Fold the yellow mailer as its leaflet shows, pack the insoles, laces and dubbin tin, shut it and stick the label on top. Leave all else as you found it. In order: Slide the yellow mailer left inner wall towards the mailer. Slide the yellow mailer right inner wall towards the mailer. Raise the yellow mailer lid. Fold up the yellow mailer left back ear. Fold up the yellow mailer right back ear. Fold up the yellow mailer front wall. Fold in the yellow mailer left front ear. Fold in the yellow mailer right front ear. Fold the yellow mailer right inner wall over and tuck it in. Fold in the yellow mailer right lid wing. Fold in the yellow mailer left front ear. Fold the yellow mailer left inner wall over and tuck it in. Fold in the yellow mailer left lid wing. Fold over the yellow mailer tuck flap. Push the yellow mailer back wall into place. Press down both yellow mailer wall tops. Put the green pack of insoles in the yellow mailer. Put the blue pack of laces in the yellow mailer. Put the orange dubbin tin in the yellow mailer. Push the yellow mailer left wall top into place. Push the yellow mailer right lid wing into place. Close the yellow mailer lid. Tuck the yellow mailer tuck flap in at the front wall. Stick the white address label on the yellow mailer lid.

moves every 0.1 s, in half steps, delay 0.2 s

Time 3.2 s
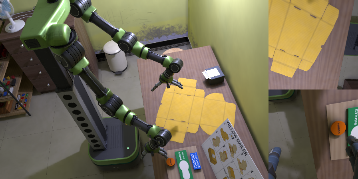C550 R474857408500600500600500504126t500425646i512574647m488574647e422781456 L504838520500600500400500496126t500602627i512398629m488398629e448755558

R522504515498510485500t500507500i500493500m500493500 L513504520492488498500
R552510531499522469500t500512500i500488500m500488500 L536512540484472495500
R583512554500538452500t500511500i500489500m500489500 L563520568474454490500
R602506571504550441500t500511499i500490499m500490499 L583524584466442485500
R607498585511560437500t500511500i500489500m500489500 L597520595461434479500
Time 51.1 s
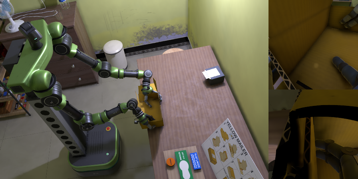C550 R474886481554584503492502600004t500489642i512510643m488509643e360851476 L479890532548538421413509452076t500547645i512454646m488454646e388836582

hold
hold
R499504498499500489500 Li500501501
R499512498498500480500t500515493i500490496m500485494
R499514498496500472500t500513495i500491497m500487495
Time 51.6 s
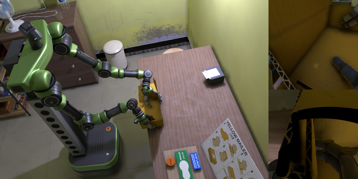C550 R474886481555583503492502600004t500489642i512510644m488510644e359851476 L479890532548538421413508451076t500547645i512454646m488454646e388836582

R499510498495500471500t500512495i500493498m500488495 Li500501500
R502514499494498473500t500511496i500494498m500488495
R503516498495498475500t500510496m500489495
R504520500497498483500t500509496i500494498 Li500502500
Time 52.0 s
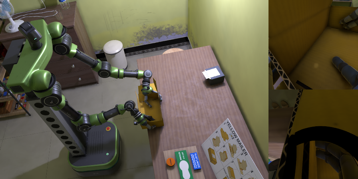C550 R474887481567574501492505600004t500489643i512511644m488510644e352853475 L479890532548538421413509451076t500547646i512453647m488454646e388836582

R503524498500500488500
R503526498t500508497m500490496
R503526498t500510496m500493498 Li500503500
hold
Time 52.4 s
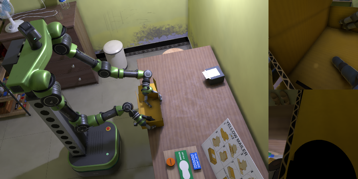C550 R475887481572569501492508599005t500489643i512511644m488510644e351853474 L479890532548538421413509451076t500547646i512453647m488454646e388835582

Rt500509496
hold
Rt500508497i500495499m500494498 Lt500506500i500503500
R500516500503500496500t500503499i500498500m500498499
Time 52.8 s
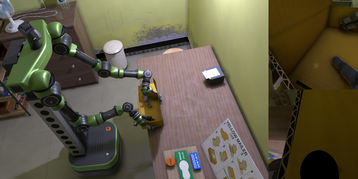C550 R475887481572569500492508599005t500489643i512511644m488510645e351853474 L479890532548538421413509451076t500547646i512453647m488454646e388836582

R497508502506500506500t500499500i500501500m500501500
R497500502505500513500t500498500i500502500m500502500
R496492500505500518500t500498500i500503500m500503500
R481464499503500514500t500497500i500504500m500504500
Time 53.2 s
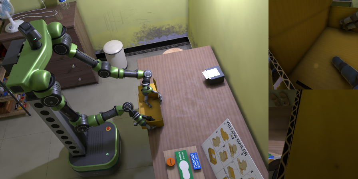C550 R475887481570572501492506600007t500487643i512512644m488511645e352853475 L479890532548538421413509451076t500547645i512454646m488454646e388836582

R464430497t500488501i500512501m500513501
R449406494506502503500t500478502i500521502m500522502
R444400490515506503500t500477502i500523502m500524502
R457424480546520504500 Li500501500
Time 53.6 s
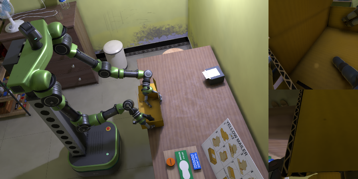C550 R471880481564577503492503600023t500479644i512519645m488519645e351853474 L479890532548538421413509451076t500548645i512455646m488454646e388836582

R475454472580534508500m500509500
R497482465604550510500i500504500
R508496461612560511500 Lt500505500i500500501
R513508458610570512500
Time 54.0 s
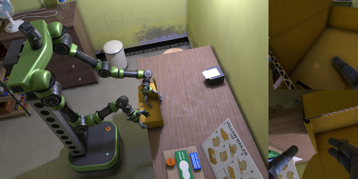C550 R464867477564574522510464593063t500459646i512539647m488539647e351853472 L479890532548538421413509451076t500547645i512455646m488454646e388836582

R511516455608578513500
R511508455608578513500 Li500501500
R510494460610576512500
R516478471612570511500
